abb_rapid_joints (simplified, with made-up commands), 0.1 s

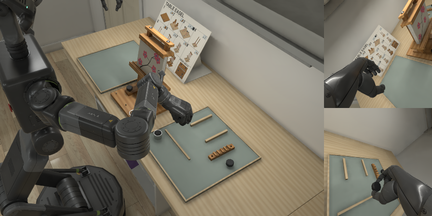R joints 105 64 -110 120 48 -90 104, 461 -357 1009, 9 -8 -99, 70 -71 12, 15, tips 16 26 124, 16 67 125, 7 45 63, -10 43 56, -22 42 51. L joints 116 66 -92 90 103 -74 -4, 497 343 1191, 0 0 -100, -87 50 0, 37, tips 15 -21 124, 21 -73 125, 4 -73 125, -12 -73 122, -27 -75 109. Torso joints 329. Base. Camera -40 -1010 1887, 37 61 -70, 85 -53 0
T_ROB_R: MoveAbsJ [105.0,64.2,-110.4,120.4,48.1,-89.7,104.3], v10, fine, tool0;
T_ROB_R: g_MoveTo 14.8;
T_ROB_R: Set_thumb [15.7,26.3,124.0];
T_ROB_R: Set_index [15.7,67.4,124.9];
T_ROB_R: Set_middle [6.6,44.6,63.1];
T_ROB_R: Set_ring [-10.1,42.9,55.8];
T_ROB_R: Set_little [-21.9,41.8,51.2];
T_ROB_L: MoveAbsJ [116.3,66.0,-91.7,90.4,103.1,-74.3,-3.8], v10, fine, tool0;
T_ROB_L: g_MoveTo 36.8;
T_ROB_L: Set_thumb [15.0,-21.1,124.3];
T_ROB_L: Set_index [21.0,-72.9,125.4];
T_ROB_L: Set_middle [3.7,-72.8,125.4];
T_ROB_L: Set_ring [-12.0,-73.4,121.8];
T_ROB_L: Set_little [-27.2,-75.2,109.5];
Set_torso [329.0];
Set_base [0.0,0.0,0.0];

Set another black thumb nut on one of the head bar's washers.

T_ROB_R: MoveAbsJ [110.0,59.7,-106.2,122.0,56.1,-94.5,102.0], v400, fine, tool0;
T_ROB_R: g_MoveTo 0.0;
T_ROB_R: Set_thumb [16.5,39.6,120.8];
T_ROB_R: Set_index [17.2,55.3,121.8];
T_ROB_R: Set_middle [6.6,44.7,63.1];
T_ROB_R: Set_ring [-10.2,43.5,55.4];
T_ROB_R: Set_little [-21.5,41.7,51.2];
T_ROB_L: MoveAbsJ [116.5,65.9,-91.7,90.3,103.1,-74.4,-3.7], v10, fine, tool0;
T_ROB_L: g_MoveTo 37.1;
T_ROB_L: Set_thumb [14.9,-21.2,124.3];
T_ROB_L: Set_index [21.0,-72.3,125.4];
T_ROB_L: Set_ring [-11.9,-73.8,121.9];
T_ROB_L: Set_little [-27.6,-75.0,109.4];
Set_torso [327.7];
Set_base [-0.2,0.1,0.0];
